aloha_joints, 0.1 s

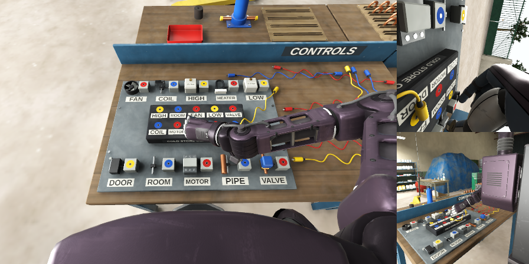R joints 70 43 -113 131 -11 -42 16, 402 11 116, 78 14 -60, -18 98 0, 16, tips 12 19 104, 13 59 105, 6 37 62, -8 34 56, -18 33 50. Torso joints 725. Base. Head 0 62. Camera 115 -3 607, 47 0 -88, 0 -100 0
[1.223, 0.749, -1.977, 2.293, -0.188, -0.728, 0.277, 0.20, 0.012, 0.019, 0.104, 0.013, 0.059, 0.105, 0.006, 0.037, 0.062, -0.008, 0.034, 0.056, -0.018, 0.033, 0.050, 0.725, 0.000, 0.000, 0.000, -0.001, 1.083]

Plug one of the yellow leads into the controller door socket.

[1.208, 0.776, -1.978, 2.279, -0.210, -0.693, 0.279, 0.20, 0.012, 0.019, 0.104, 0.013, 0.059, 0.105, 0.006, 0.037, 0.062, -0.008, 0.034, 0.056, -0.018, 0.033, 0.050, 0.725, 0.000, 0.000, 0.000, 0.002, 1.082]
